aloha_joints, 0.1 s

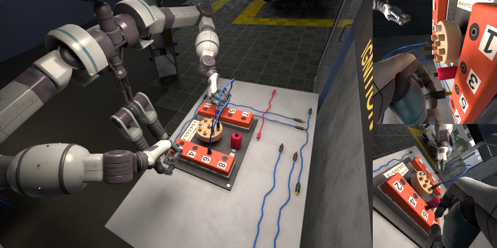R joints 42 86 -51 121 125 -37 -90, 497 -302 191, 40 22 -89, -3 97 23, 6, tips 24 39 133, 26 77 135, 8 54 93. L joints 69 71 -95 134 -9 -25 11, 541 161 152, 85 -1 -53, -2 100 -5, 0, tips 23 -45 131, 28 -73 135, 9 -55 79. Torso joints 563. Base. Camera 800 -596 807, -43 57 -70, 87 48 -14
[1.204, 1.245, -1.653, 2.334, -0.160, -0.442, 0.192, 0.00, 0.023, -0.045, 0.131, 0.028, -0.073, 0.135, 0.009, -0.055, 0.079, 0.738, 1.496, -0.898, 2.117, 2.189, -0.647, -1.572, 0.05, 0.024, 0.039, 0.133, 0.026, 0.077, 0.135, 0.008, 0.054, 0.093, 0.563, 0.000, 0.000, 0.000]

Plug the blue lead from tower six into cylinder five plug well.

[1.023, 1.218, -1.500, 2.277, -0.532, -0.386, 0.467, 0.00, 0.029, -0.072, 0.115, 0.034, -0.045, 0.116, 0.009, -0.055, 0.079, 0.739, 1.499, -0.897, 2.120, 2.190, -0.646, -1.573, 0.05, 0.024, 0.039, 0.133, 0.027, 0.077, 0.135, 0.008, 0.054, 0.093, 0.562, 0.000, 0.000, 0.000]
